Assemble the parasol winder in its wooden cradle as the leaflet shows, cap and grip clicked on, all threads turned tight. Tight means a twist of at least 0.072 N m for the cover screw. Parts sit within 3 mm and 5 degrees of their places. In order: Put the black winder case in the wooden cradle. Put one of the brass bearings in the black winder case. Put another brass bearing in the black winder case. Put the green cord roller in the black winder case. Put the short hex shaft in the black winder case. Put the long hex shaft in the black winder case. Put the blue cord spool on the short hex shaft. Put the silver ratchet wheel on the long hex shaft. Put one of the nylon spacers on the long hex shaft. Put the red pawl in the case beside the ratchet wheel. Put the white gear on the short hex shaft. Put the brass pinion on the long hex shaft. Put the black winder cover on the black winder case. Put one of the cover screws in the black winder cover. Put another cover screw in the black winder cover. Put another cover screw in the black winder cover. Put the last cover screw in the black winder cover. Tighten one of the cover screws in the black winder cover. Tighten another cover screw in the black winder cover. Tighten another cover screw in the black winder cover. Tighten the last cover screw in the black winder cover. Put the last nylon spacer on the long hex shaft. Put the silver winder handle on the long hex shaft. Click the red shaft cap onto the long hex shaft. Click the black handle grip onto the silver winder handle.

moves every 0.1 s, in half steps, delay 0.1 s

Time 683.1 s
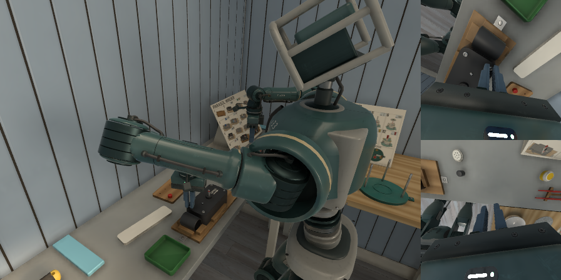C526 R544619501500600500522500597015e617570518 L479645420500600500403500522007e453552359

hold
L500500500500500500510
L500500500500500500507
hold
hold
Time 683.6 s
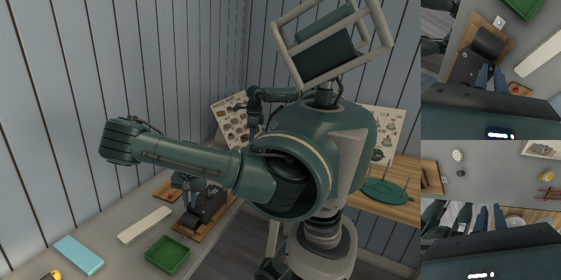C526 R544619501500600500522500597015e617570518 L479645420500600500403500523014e453552359

L500500500500492500500
L500500500500450500500
L500500500500406500500
L500500500500386500500e501496504
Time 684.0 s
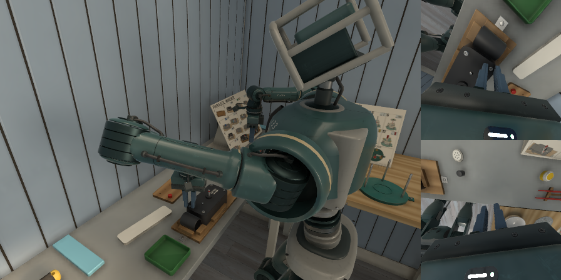C526 R544619501500600500522500597015e617570518 L479645420500600500400500508014e453553359

L500500500500382500500
L500500500500380500500
L500500500500380500500
L500500500500380500500e502494502
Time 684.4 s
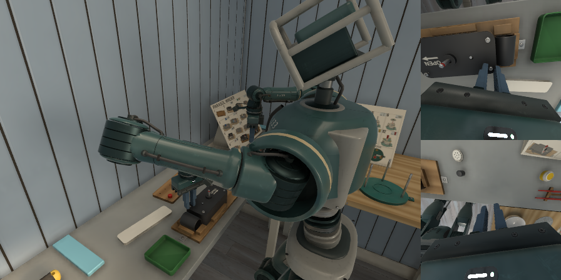C526 R544619501500600500522500597015e617570518 L479645420500600500429500429014e453552359

L500500500500388500486
L500500500500430500500
L500500500500474500500
L500500500
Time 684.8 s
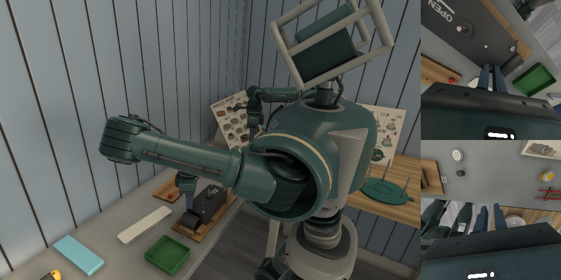C526 R544619501500600500522500597015e617570518 L479645420500600500495500400008e454552360

L500500500500508500500
L500500500500550500500
L500500500500594500500
L500500500500616500500e500498500
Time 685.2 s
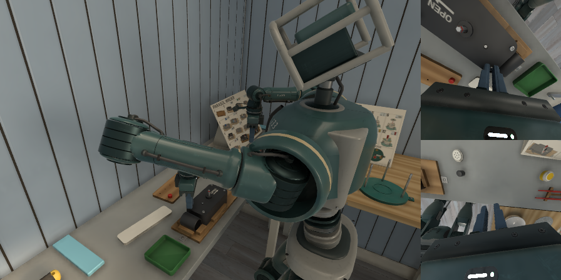C526 R544619501500600500522500597015e617570518 L479645420500600500483500401008e453552360

L500500500500620500500
L500500500500622500500
L500500500500622500500e500502500
L500500500498620500500
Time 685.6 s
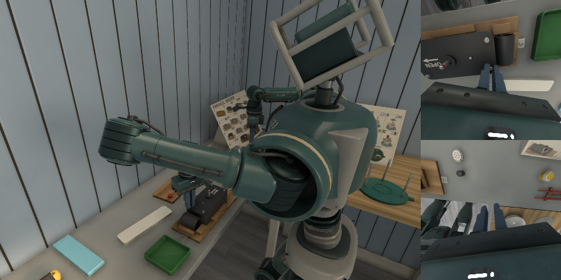C526 R544619501500600500522500597015e617570518 L479645420500600500414500450007e453553359

L500500500498612500500
L500500500500572500500
L500500500500528500500
hold
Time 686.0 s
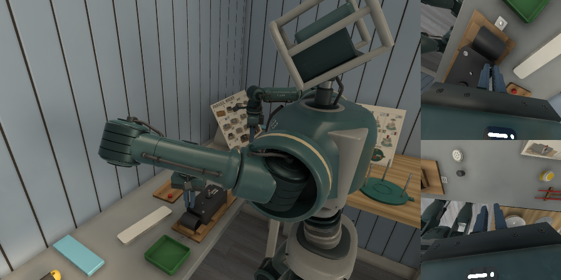C526 R544619501500600500522500597015e617570518 L479645420500600500402500521008e453553359

L500500500500500500500
L500500500500500500510
L500500500500500500507
hold
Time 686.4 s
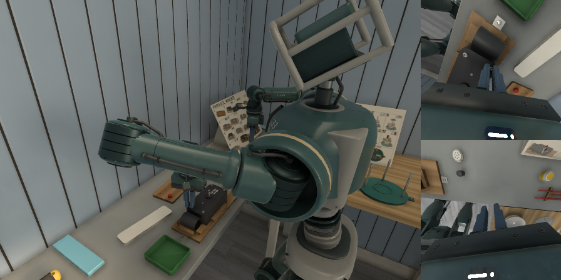C526 R544619501500600500522500597015e617570518 L479645420500600500403500524009e453553359

hold
L500500500500492500500e502492502
L500500500500450500500e502492502
L500500500500408500500
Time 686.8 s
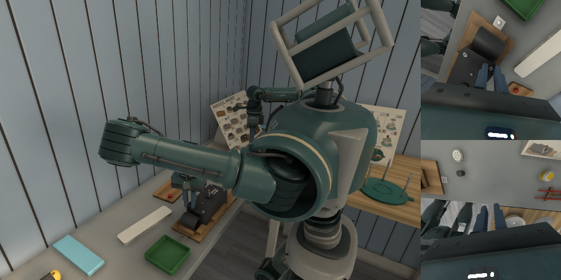C526 R544619501500600500522500597015e617570518 L479645420500600500402500522014e453553360

L500500500500386500500
L500500500500390500486
L500500500500430500500e502496502
L500500500500474500500
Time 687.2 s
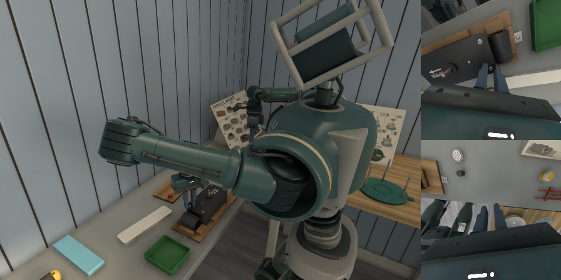C526 R544619501500600500522500597015e617570518 L479645420501600500413500450014e453553359

hold
L500500500500508500500
L500500500500548500500
L500500500500592500500
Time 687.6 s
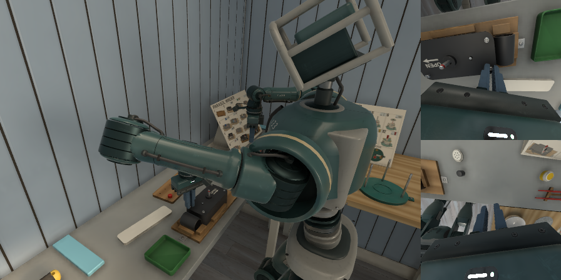C526 R544619501500600500522500597015e617570518 L479645420501600500419500442007e454552360

L500500500500614500500e500498500
L500500500500612500500
L500500500500572500500
hold
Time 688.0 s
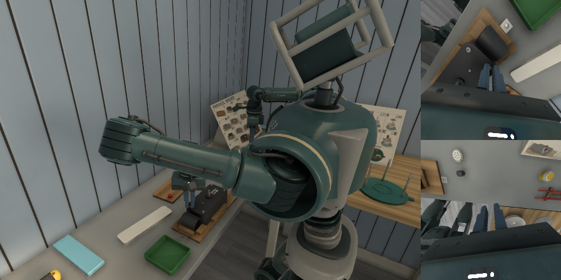C526 R544619501500600500522500597015e617570518 L479645420500600500401500512008e453552360

hold
hold
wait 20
L500500500500500500510
L500500500500500500508
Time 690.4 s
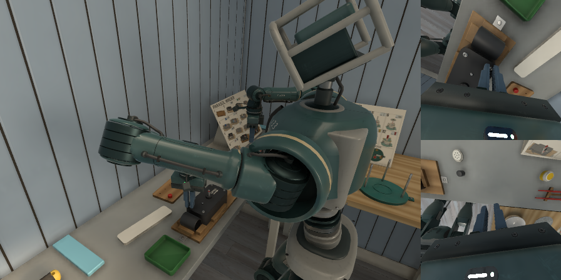C526 R544619501500600500522500597015e617570518 L479645420500600500403500523007e453553360

hold
hold
L500494500
L500470500500496500500
L502450500500484500500
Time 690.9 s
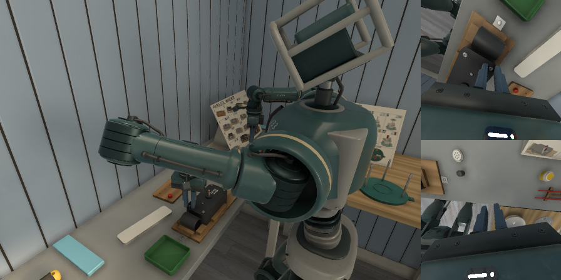C526 R544619501500600500522500597015e617570518 L479644420500600500403500523015e453553359

L505456497500448500500
L507474495500412500500e507476497
L509488495500396500500e506480501
L509496495500392500500e505486505
